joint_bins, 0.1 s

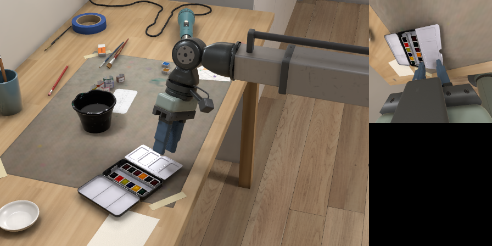R joints 46 91 170 82 23 -82 20, 657 -506 812, 39 16 -91, -84 -34 -42, 30. Camera 1116 471 1634, -38 -73 -58, -88 47 -1

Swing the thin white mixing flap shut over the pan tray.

130 127 127 127 132 130 125 82
